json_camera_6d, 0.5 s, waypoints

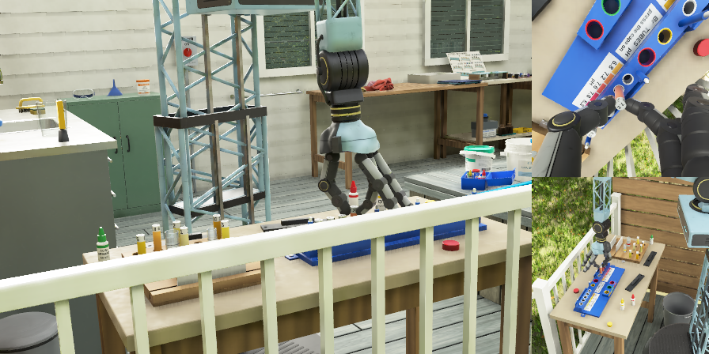R 178 59 1267, 10 98 18, 87 0 -50, 10, tips 0 -18 176, 30 103 173, 0 15 178, -30 99 175. Camera 432, -5 -98 -21
{"arm": {"position": [0.178, 0.059, 1.267], "rotation": [0.489, -0.207, 0.848, 0.866, 0.000, -0.499], "gripper": 0.010, "thumb": [0.000, -0.018, 0.176], "index": [0.030, 0.103, 0.173], "middle": [0.000, 0.015, 0.178], "ring": [-0.030, 0.099, 0.175]}}

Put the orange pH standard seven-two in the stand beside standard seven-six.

{"arm": {"position": [0.178, 0.068, 1.270], "rotation": [0.489, -0.206, 0.848, 0.866, -0.001, -0.499], "gripper": 0.000, "thumb": [0.000, -0.008, 0.172], "index": [0.030, 0.108, 0.170], "middle": [0.000, 0.001, 0.172], "ring": [-0.030, 0.099, 0.175]}}
